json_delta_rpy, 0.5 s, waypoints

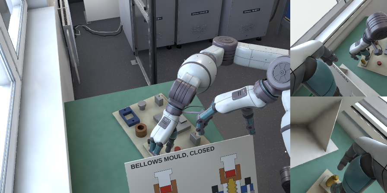R 800 182 84, 4 5 -100, 61 79 7, 23, tips 21 28 153, 23 88 154, 9 54 93. L 602 273 344, 0 0 -100, -100 0 0, 119, tips 21 14 152, 30 -130 154, 6 -130 154. Camera 728 901 998, 13 -75 -65, -99 -14 -4

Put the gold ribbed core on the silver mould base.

{"right": {"position": {"x": 0.3, "y": -0.3, "z": -17.5}, "rotation": {"roll": 0.1, "pitch": -0.1, "yaw": 0.0}, "grip": 0.13, "thumb": {"thumb_x": 0.0, "thumb_y": 5.0, "thumb_z": 0.0}, "index": {"index_x": 0.0, "index_y": -4.0, "index_z": 0.0}, "middle": {"middle_x": 0.0, "middle_y": 0.0, "middle_z": -0.1}}, "left": {"position": {"x": -0.1, "y": -0.4, "z": -0.1}}}
